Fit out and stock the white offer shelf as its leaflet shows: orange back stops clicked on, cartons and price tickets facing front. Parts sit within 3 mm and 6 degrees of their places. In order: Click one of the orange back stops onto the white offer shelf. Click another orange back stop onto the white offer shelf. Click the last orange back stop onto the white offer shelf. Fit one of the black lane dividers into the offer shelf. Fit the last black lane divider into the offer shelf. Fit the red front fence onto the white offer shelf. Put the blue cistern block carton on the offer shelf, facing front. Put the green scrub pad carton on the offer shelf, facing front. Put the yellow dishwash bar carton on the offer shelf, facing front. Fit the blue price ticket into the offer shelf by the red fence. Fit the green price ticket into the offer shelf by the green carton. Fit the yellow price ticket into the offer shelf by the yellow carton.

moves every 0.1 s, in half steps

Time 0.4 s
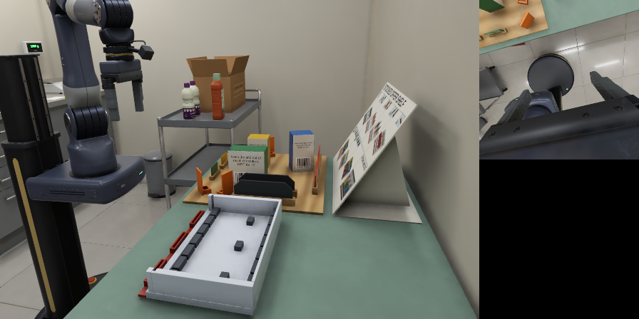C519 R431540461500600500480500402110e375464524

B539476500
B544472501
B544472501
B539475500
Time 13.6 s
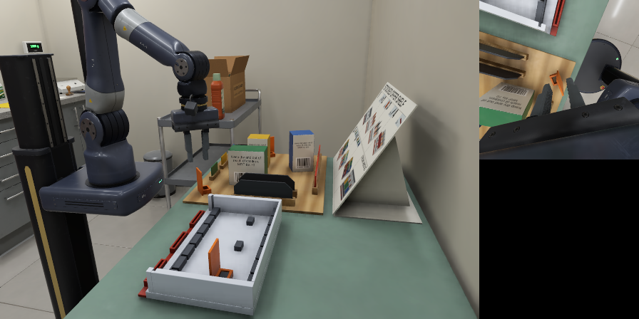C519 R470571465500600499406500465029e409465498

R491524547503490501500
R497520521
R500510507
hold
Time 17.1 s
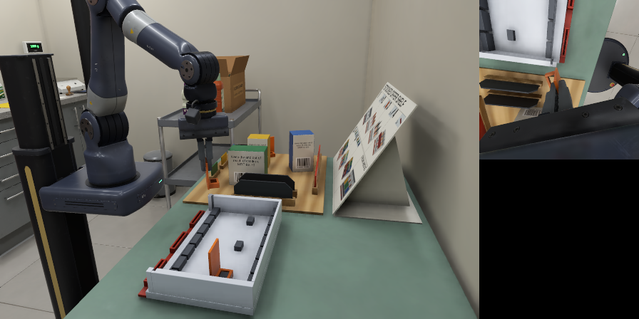C519 R478570442501600501401501486003e420469486

R539498375498532501500
R539500378497530499500
R536502382499530498500
R533506391499528498500
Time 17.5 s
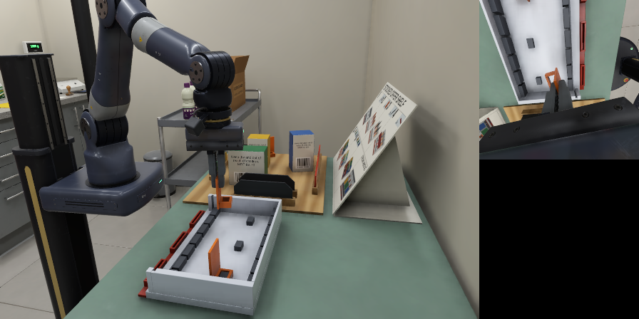C519 R487570415500600500400500509003e431479470

R530514405500526500500
R524522421498520501500
R515530451497512499500
R507532478499506498500
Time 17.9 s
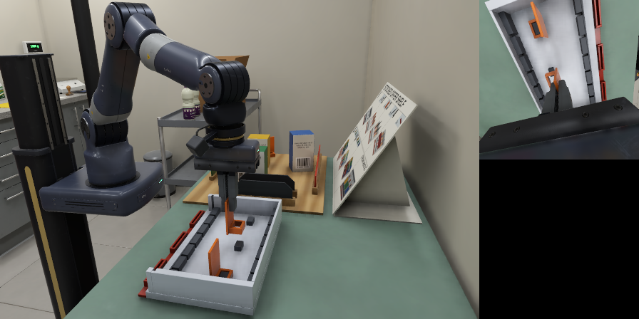C519 R492575398500600500403500524003e438490458

R502522496
R498510501
hold
R498498501
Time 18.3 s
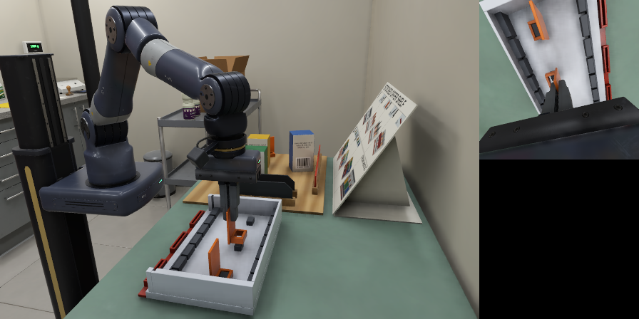C519 R493578398500600500403500525003e439491457

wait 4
R498498504
hold
hold
hold
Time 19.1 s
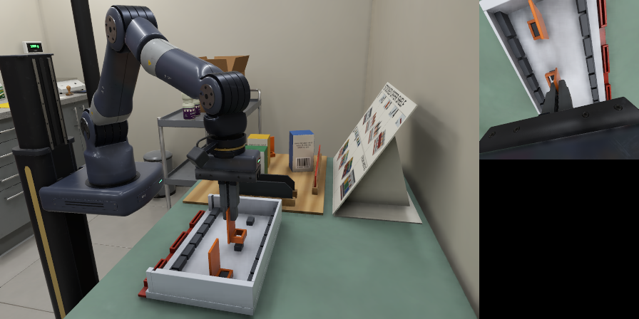C519 R492578398500600500403500525003e439491457

R498506501498500501500
R497512499
R498514501497500499500
R498514501
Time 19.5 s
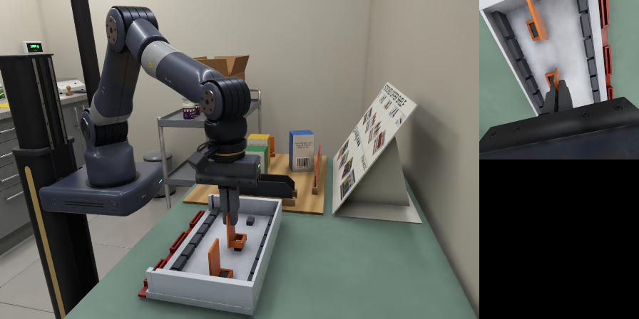C519 R492581398500600499403500525003e439491457

R498518501
R498522501
R498520501
R498526501
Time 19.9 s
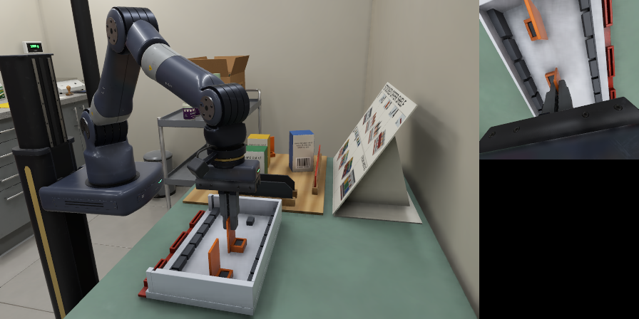C519 R492583398501600498403501525003e440492456

R498526501
R498524501
R498516501
R498508501
R498498501
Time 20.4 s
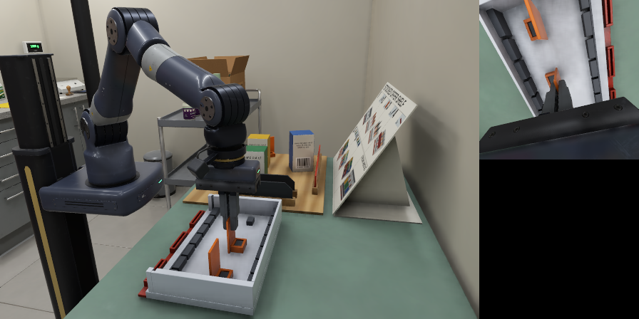C519 R492583398501600499403501525003e440492456

R498492501
hold
hold
R498490501498500501517
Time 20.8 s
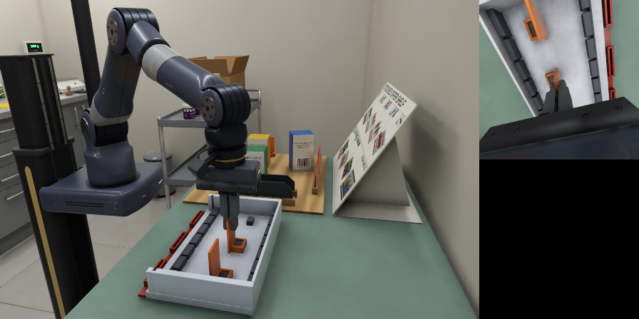C519 R492583398500600499403500525005e440492456

hold
hold
hold
R498496501
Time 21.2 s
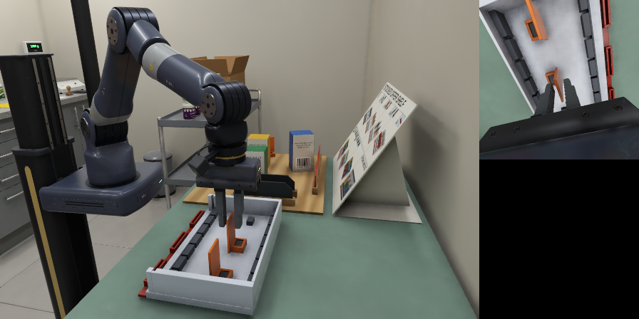C519 R492582398500600499403500525020e440492457

R498480501
R499458506
R503440522500492500500
R508434545502482499500
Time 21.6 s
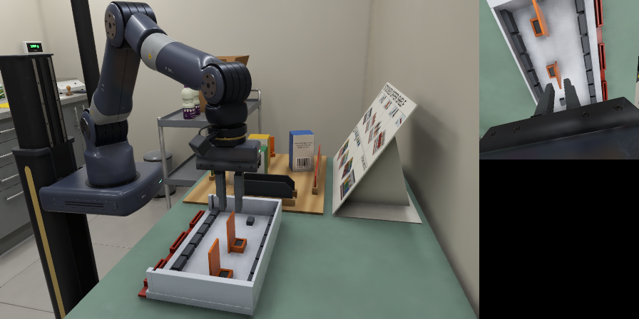C519 R493573401500600499402500521020e438489459

R515448579502470499500
R519464608500458500503
R523480621500452500500
R526490625500450500500
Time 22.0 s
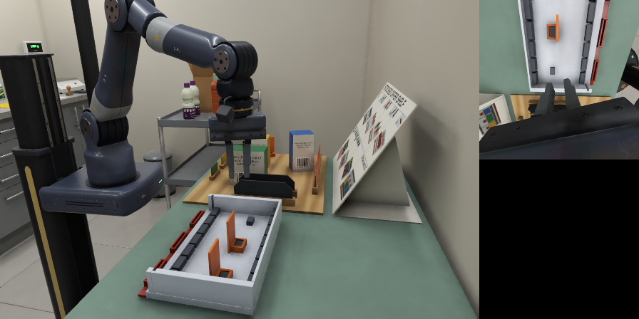C519 R498566424500600499401500489020e435480472

R524498626500448500500
R523498624503450501504
R524498626503450501500
R524498626502450499500
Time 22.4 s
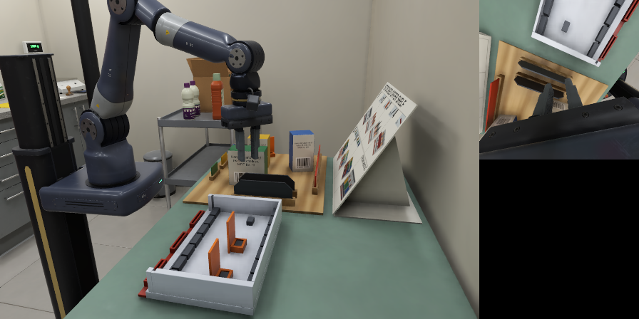C519 R503566451500600499412500453024e433475485

R524500626502450499500
R526500625501450502500
R526500625501448502500
R523498624502450499503
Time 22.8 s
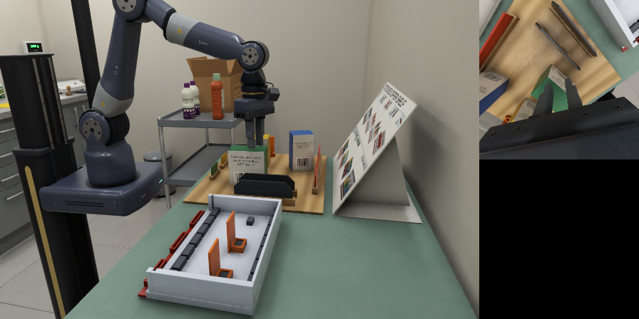C519 R508566478500600499436500423024e433473495

R523498624502450499500
R525498623503450501500
R526500625503450501500
R525500623502450499500
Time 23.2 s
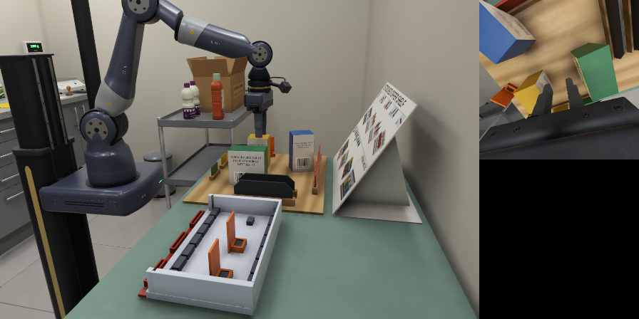C519 R514566506500600500469500405027e435473504

R525500623502450499500
R525500620501452502500
R525504616501454502503
R522508613502454499500
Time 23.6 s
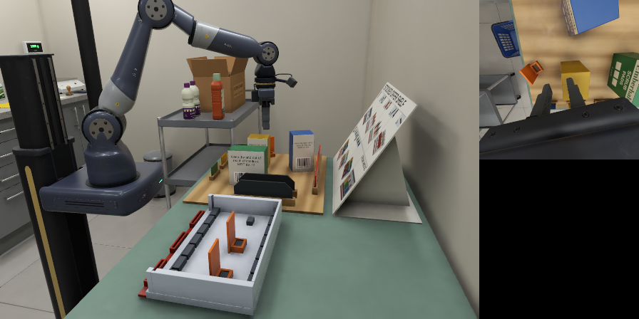C519 R519566529499600500501500400030e441477514

R518518599502460499500
R517526583502466499500
R511532555502476499500
R504532528500488500500
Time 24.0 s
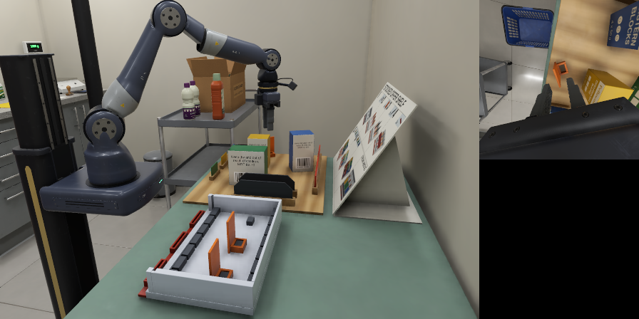C519 R522573548500600500527500404030e447482522

R501520509500496500500
hold
hold
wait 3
R498498497
